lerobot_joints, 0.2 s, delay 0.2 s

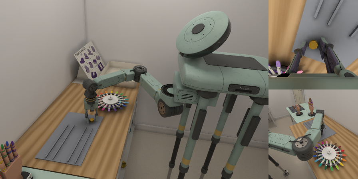R joints 61 96 -88 108 -84 90 -65, 700 -54 29, 0 0 -100, 92 38 0, 41. Torso joints 617. Base. Camera 358 928 853, 7 -86 -50, -99 -12 7
{"j1.pos": 60.9, "j2.pos": 95.8, "j3.pos": -88.3, "j4.pos": 108.2, "j5.pos": -83.8, "j6.pos": 89.8, "j7.pos": -65.2, "grip.pos": 34, "t1.pos": 617.1, "forward.pos": 0.0, "left.pos": 0.0, "turn_left.pos": 0.0}

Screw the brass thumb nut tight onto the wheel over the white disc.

{"j1.pos": 60.9, "j2.pos": 95.7, "j3.pos": -88.5, "j4.pos": 108.3, "j5.pos": -84.0, "j6.pos": 89.7, "j7.pos": -65.1, "grip.pos": 20, "t1.pos": 617.1, "forward.pos": -0.1, "left.pos": -0.2, "turn_left.pos": 0.0}
